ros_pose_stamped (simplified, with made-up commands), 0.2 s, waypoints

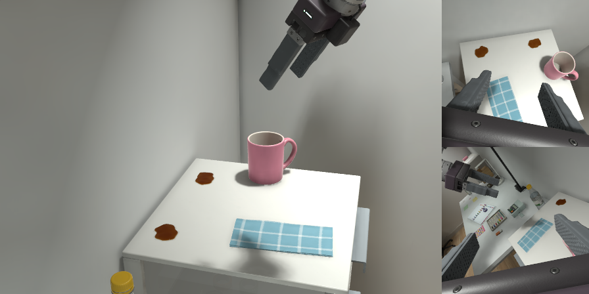R 441 -167 1237, 21 90 -38, 86 -36 -36, 110. L 482 148 1187, 52 -24 -82, -42 -91 0, 70. Camera 349 897 1410, 28 -86 -42, -96 -29 -3
right_pose: {position: {x: 0.4412, y: -0.1674, z: 1.2375}, orientation: {x: -0.742, y: -0.375, z: -0.359, w: 0.424}}
right_gripper: {position: 0.1100}
left_pose: {position: {x: 0.4820, y: 0.1481, z: 1.1867}, orientation: {x: 0.931, y: -0.208, z: 0.293, w: 0.065}}
left_gripper: {position: 0.0699}

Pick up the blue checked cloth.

right_pose: {position: {x: 0.4413, y: -0.1671, z: 1.2375}, orientation: {x: -0.742, y: -0.375, z: -0.359, w: 0.424}}
left_pose: {position: {x: 0.4822, y: 0.1486, z: 1.1870}, orientation: {x: 0.931, y: -0.208, z: 0.292, w: 0.064}}
left_gripper: {position: 0.0669}
